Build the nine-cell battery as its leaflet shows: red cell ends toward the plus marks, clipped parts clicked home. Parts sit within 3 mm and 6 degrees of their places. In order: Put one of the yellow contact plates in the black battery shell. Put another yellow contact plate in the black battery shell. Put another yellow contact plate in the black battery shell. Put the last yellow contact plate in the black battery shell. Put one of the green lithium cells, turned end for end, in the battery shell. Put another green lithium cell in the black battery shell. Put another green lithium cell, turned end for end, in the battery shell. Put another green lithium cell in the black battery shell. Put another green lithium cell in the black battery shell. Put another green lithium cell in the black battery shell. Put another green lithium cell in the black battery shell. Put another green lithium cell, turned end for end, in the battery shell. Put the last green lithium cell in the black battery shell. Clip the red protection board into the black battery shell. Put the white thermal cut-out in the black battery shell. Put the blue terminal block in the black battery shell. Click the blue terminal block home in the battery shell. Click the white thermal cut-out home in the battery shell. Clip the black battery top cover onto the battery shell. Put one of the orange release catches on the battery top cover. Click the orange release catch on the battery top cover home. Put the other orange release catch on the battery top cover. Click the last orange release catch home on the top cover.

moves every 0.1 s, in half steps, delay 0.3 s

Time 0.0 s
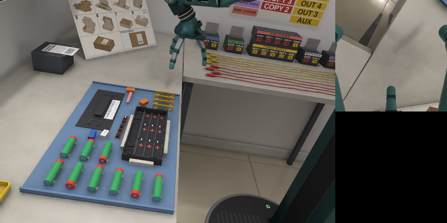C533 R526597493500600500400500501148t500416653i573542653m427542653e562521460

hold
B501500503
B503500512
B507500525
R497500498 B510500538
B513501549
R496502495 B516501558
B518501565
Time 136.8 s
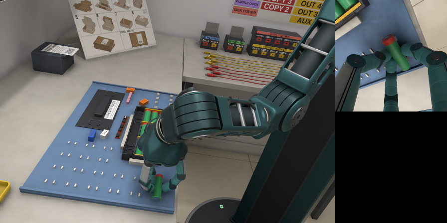C533 R507616353495600500545502411012t500492652i523513655m493504653e570570376

R499456506
R499456537498500499500
R499466569497500498500
R499482592495500497500
R496494600493500496500
R496498605493500496500
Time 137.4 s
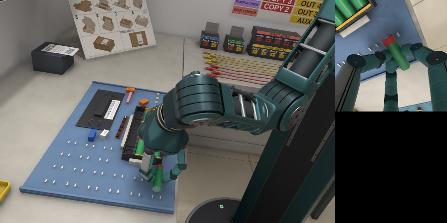C533 R506610354494600500545502411012t500492652i523513655m493504653e569571377

R497498603495500497500
R497500598495500497500
R496500593495500497500
R499504576497500498500
R498508555498500499500
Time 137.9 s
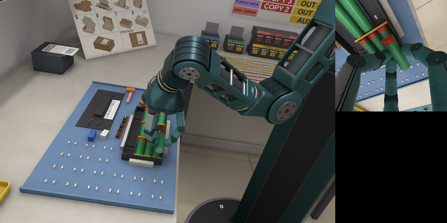C533 R507606383498600493545494411012t500492652i523513655m493504653e573575390

R500508528
hold
hold
hold
R500504500496500502500
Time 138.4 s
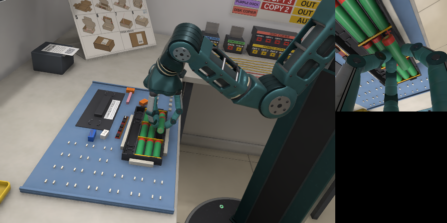C533 R506607401500599489545490411012t500492652i523513655m493504653e574576397

R500510500492498502500
R500510500
R501510498
R501510498
R500508500
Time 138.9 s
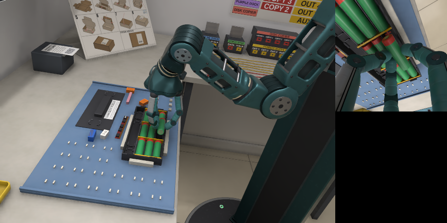C533 R507609401499599487545489412012t500492652i523513655m493504653e576576397

R499504502
R500502504
hold
hold
hold
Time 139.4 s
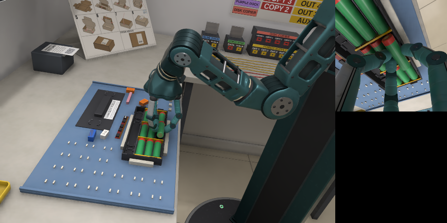C533 R507611401499599486546488412012t500492652i523513655m493504653e576576398

hold
R502498501
hold
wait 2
Rt500492498i509505500m494504500
hold
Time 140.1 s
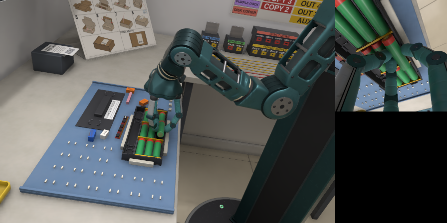C533 R507611401499599486546488412012t500492652i523513655m493504653e577576398

hold
Rt500495501i505503499m495503500
Rt500499502i501500499m498501500
Ri499500499
Ri499499499
hold
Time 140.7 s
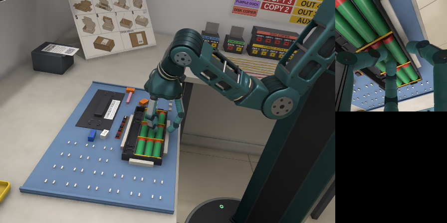C533 R507611401499599486546488412028t500484650i531518655m487508653e577576398

Rt500501500
Ri500500499m500500499
hold
hold
R500490500
R501480498
R500482500
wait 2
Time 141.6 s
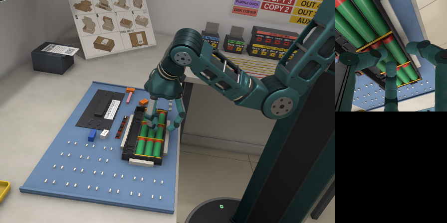C533 R507611401499599486546488412028t500484652i530517652m486508652e576576398

hold
R490498501501500491500t500489500i493496500m491505500
R476496505503500483500t500483500i498499500m486508500
R465496507505500475500t500479500i504502500m482510500
R458494508507502469500t500481500i511506500m482510500
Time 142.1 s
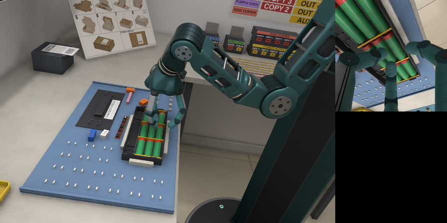C533 R507608401500599486546488412028t500484652i530517652m486508652e575576398

R453492509507502465500t500482500i515509500m483510500
R453490509507500465500t500482500i516509500m483510500
R455490508509500466500t500482500i517510500m483510500
R460492509509500468500t500482500i517510500m483510500
R468496507505500475500t500487500
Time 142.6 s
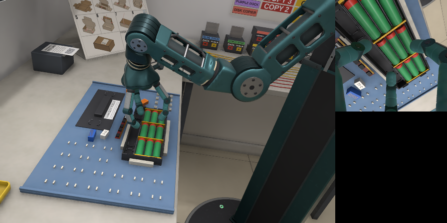C533 R497606404527596490540479411072t500455652i538522653m462522652e555566397

R475496506504500481500m493504500
hold
R497500501501500498500
hold
hold
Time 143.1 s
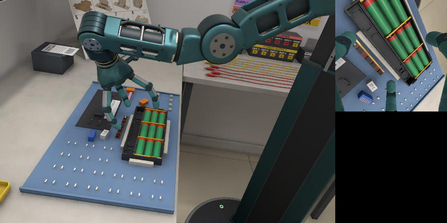C533 R489604406549587495535475410114t500434653i557533653m443533653e532545396

R503510499
R503518499
R501526498
R500530500
R501526498502500501500
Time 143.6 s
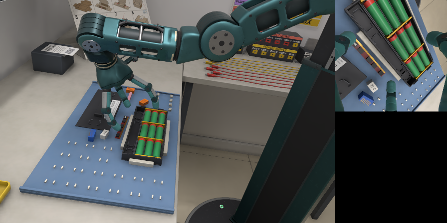C533 R489605406550586495534475410116t500434653i557533653m443533653e531544396

R501520498
R500512500
hold
R500502500
hold
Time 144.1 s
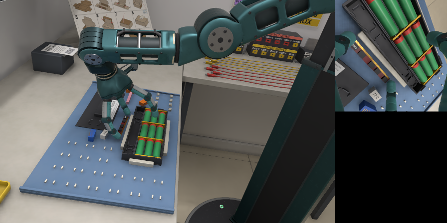C533 R489612406550587496534476409116t500434653i557533653m443533653e530542396

Rt500505500i498499500m502499500
Rt500511500i493496500m507496500
Rt500513500i490494500m510494500
Rt500507500i496498500m504498500
Rt500502500i498499500m505497501
Rt500507500i494496500m511493501
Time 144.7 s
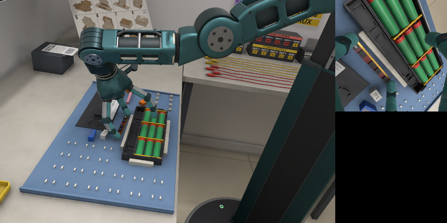C533 R489612406549587495535476409111t500437653i556532653m444533652e530542396

Rt500510500i489494500m516491500
hold
Rm515491500
hold
hold
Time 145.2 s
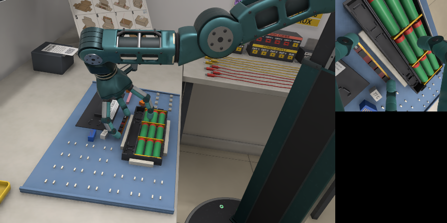C533 R488612406549587495535475409100t500438652i543525653m446531652e530542396

R502474501
R498448499499502502500
R480454486495514516500
R463476476492528530500
R453488470487540538500
R448492467484546539500
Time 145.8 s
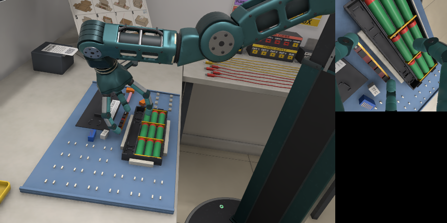C533 R488607406549587495534475409097t500438652i540523653m446531653e532544396

R449490468480548537500
R450486470480550534500
R453482474479552532500
R453478477477552531500
R457476482475554527500
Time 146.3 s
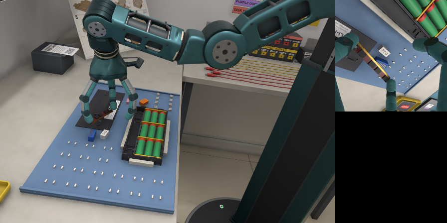C533 R474602397511596473508472404097t500438652i540523653m446531653e535549398

R460472485474554524500
R463470492473554521500
R470472496470556519500
R474472501469556517500
R480474507470556512500
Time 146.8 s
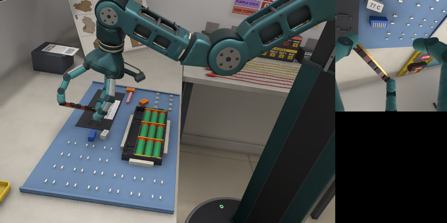C533 R461596391467585459473450418097t500438652i540523653m446531653e539553400

R485476510469556509500
R493480512468556507500
R500484516467554504500
R506490517468554500500
R512496519465554496500
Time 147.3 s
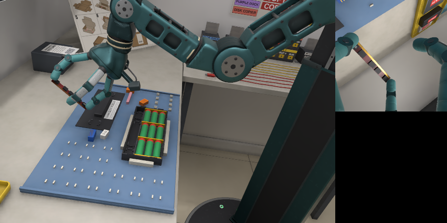C533 R453588392434567465447426458097t500438652i540523653m446531653e544558402

R519502518465554493500
R528510519467554490500
R534514518467552485500
R542520516466552482500
R548528512466550480500
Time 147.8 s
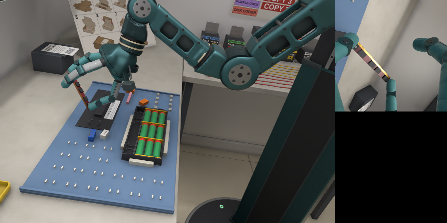C533 R455586397421559484439422513097t500438652i540523653m446531653e551563404

R556534508466548475500
R562538504468548472500
R567540500470544468500
R568542496473538468500
R556540496480530474500
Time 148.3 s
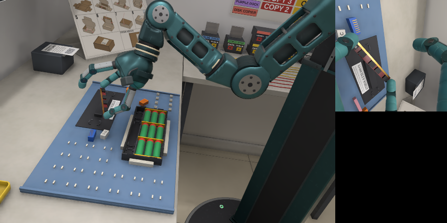C533 R466591401427568500445441560097t500438652i540523653m446531653e559569405

R540534496488520481500
R520520498493508489500
R507508500
hold
hold
